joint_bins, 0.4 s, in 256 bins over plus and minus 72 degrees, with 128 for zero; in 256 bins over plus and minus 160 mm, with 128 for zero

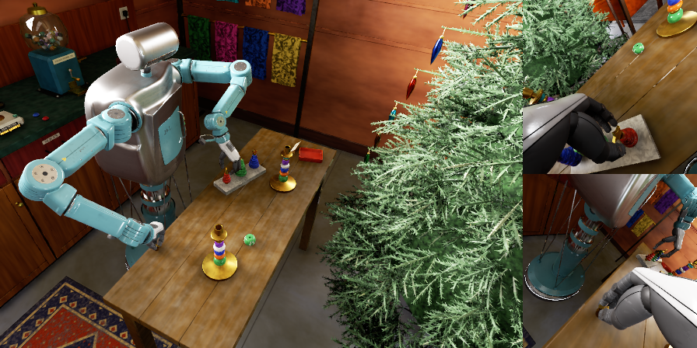R joints 83 102 -116 112 124 -51 -103, 230 -413 26, 0 0 -100, 8 100 0, 2, tips 15 37 124, 24 52 126, 6 55 125. L joints 102 11 -112 117 59 -72 101, 381 -10 102, -19 6 -98, -95 22 20, 30, tips 15 -23 125, 24 -68 126, 7 -68 125. Torso joints 320. Base. Camera 704 -1074 1010, -12 76 -64, 98 21 6

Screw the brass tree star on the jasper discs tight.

128 128 128 128 128 128 128 0 128 128 128 128 128 128 128 128 128 127 127 124 140 104 117 146 75 128 126 127 128 128 128 128 128 128 128 128 128 128
